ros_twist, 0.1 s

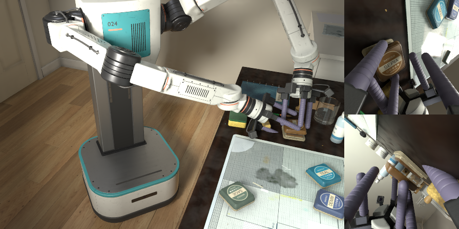R 654 418 35, 56 75 -36, -22 -28 -93, 91. L 675 417 57, 47 -35 -81, 65 -49 59, 79. Camera 1265 -350 665, -75 36 -56, 43 90 2

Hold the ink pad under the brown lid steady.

right_twist: {linear: {x: -0.008, y: -0.003, z: 0.007}, angular: {x: 0.00, y: 0.00, z: 0.00}}
right_gripper: {position: 0.102}
left_twist: {linear: {x: -0.001, y: 0.002, z: 0.029}, angular: {x: 0.00, y: 0.00, z: 0.00}}
left_gripper: {position: 0.069}
